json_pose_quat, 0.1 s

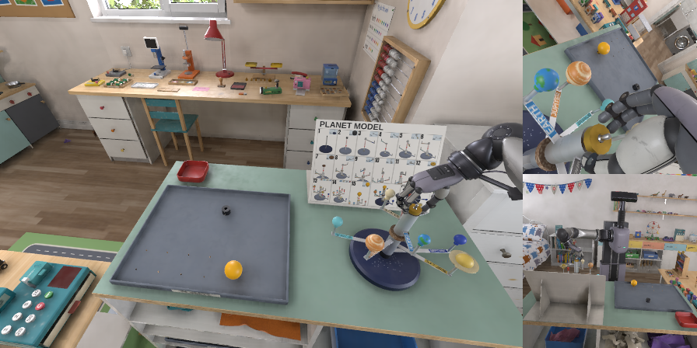R 435 -417 1029, 0 0 -100, 16 99 0, 33, tips 13 17 104, 20 62 105, 5 62 106, -8 34 55. Base. Head -8 41. Camera 134 -15 1441, 75 -10 -66, -14 -99 0
{"arm": {"position": [0.435, -0.417, 1.029], "rotation": [0.002, 0.082, 0.997, 0.002], "gripper": 0.033, "thumb": [0.013, 0.017, 0.104], "index": [0.020, 0.062, 0.105], "middle": [0.005, 0.062, 0.106], "ring": [-0.008, 0.034, 0.055]}, "base": [0.000, 0.000, 0.000], "head": [-0.139, 0.714]}

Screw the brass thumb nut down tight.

{"arm": {"rotation": [0.001, 0.081, 0.997, -0.001], "gripper": 0.032, "thumb": [0.013, 0.018, 0.104], "index": [0.020, 0.060, 0.105], "middle": [0.005, 0.059, 0.105]}}
